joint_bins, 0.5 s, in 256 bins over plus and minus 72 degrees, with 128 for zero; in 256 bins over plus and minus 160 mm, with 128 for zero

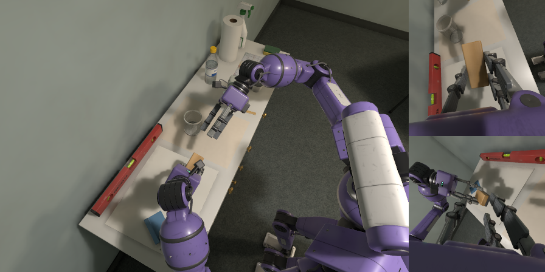R joints 80 81 -26 114 -63 56 37, 585 -72 241, 20 80 -56, 28 -60 -75, 49. L joints 72 49 -9 109 -96 92 -42, 604 61 140, 14 -64 -75, -98 2 -20, 44. Torso joints 319. Camera 439 384 920, 20 -52 -83, -90 -43 5

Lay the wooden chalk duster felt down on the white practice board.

128 129 128 128 129 128 128 98 142 136 97 117 123 138 139 66 128
